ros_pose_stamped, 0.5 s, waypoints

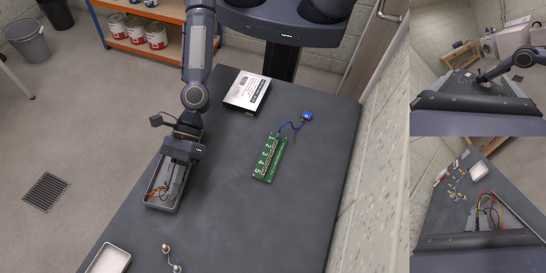R 831 -19 856, 86 9 -50, -19 -85 -48, 5. L 381 139 1229, 78 -60 -17, -61 -66 -43, 110. Camera 1042 213 1469, -50 -30 -81, -44 90 -6
right_pose: {position: {x: 0.8308, y: -0.0192, z: 0.8560}, orientation: {x: -0.841, y: 0.208, z: -0.469, w: 0.171}}
right_gripper: {position: 0.0050}
left_pose: {position: {x: 0.3812, y: 0.1389, z: 1.2289}, orientation: {x: 0.651, y: -0.404, z: 0.639, w: 0.068}}
left_gripper: {position: 0.1100}

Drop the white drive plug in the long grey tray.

right_pose: {position: {x: 0.8311, y: -0.0194, z: 0.8565}, orientation: {x: -0.841, y: 0.209, z: -0.468, w: 0.172}}
right_gripper: {position: 0.0160}
left_pose: {position: {x: 0.3812, y: 0.1389, z: 1.2289}, orientation: {x: 0.651, y: -0.404, z: 0.639, w: 0.067}}
